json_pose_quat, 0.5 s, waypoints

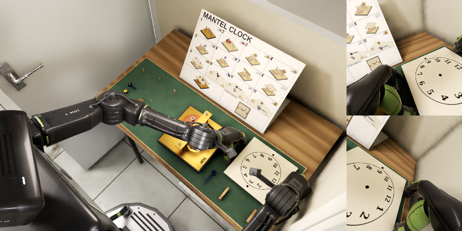R 546 -385 24, 2 -4 -100, 99 -10 3, 70, tips 14 4 124, 23 89 125, 6 89 125, -10 40 66, -21 39 60. L 547 -181 24, 0 -34 -94, -100 1 0, 48, tips 15 -4 125, 15 -90 126, 6 -44 75, -10 -40 66, -22 -39 60. Base. Camera 153 -343 1007, 32 39 -87, 68 -73 -8
{"right": {"position": [0.546, -0.385, 0.024], "rotation": [0.021, 0.743, 0.669, -0.004], "gripper": 0.070, "thumb": [0.014, 0.004, 0.124], "index": [0.023, 0.089, 0.125], "middle": [0.006, 0.089, 0.125], "ring": [-0.010, 0.040, 0.066], "little": [-0.021, 0.039, 0.060]}, "left": {"position": [0.547, -0.181, 0.024], "rotation": [0.120, 0.694, -0.699, 0.121], "gripper": 0.048, "thumb": [0.015, -0.004, 0.125], "index": [0.015, -0.090, 0.126], "middle": [0.006, -0.044, 0.075], "ring": [-0.010, -0.040, 0.066], "little": [-0.022, -0.039, 0.060]}, "base": [0.000, 0.000, 0.000]}

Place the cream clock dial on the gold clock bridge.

{"right": {"position": [0.547, -0.367, 0.025], "rotation": [-0.016, 0.740, 0.671, 0.029], "thumb": [0.016, 0.004, 0.124], "little": [-0.022, 0.039, 0.060]}, "left": {"position": [0.548, -0.181, 0.024], "rotation": [0.118, 0.694, -0.699, 0.121], "gripper": 0.039, "thumb": [0.016, -0.011, 0.124], "index": [0.016, -0.082, 0.126], "middle": [0.007, -0.044, 0.072], "ring": [-0.010, -0.040, 0.064], "little": [-0.021, -0.039, 0.058]}, "base": [0.000, 0.001, 0.000]}
